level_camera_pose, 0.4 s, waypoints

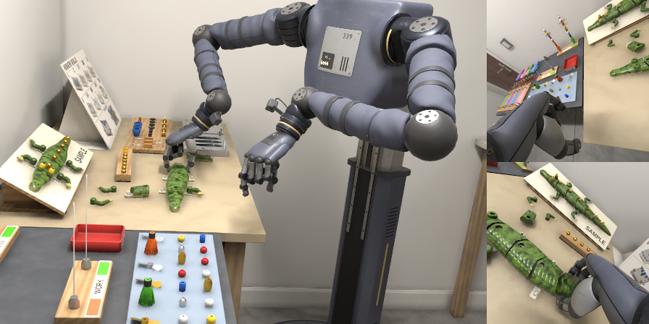R -143 506 1537, 0 100 0, -98 0 -17, 23, tips 16 21 124, 15 72 125, 6 45 62, -10 43 56, -22 42 50. L 70 424 1189, 0 100 0, 81 0 59, 34, tips 15 -13 124, 15 -80 125, 6 -43 74, -10 -41 66, -21 -39 60. Base. Camera 527, 3 29 96, 100 -9 0
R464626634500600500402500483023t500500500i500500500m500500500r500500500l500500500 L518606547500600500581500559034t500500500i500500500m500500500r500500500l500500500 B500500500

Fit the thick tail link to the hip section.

R464625635500600500402500483008t502528491i504472491r499500501 L517606547m500499499r500500499
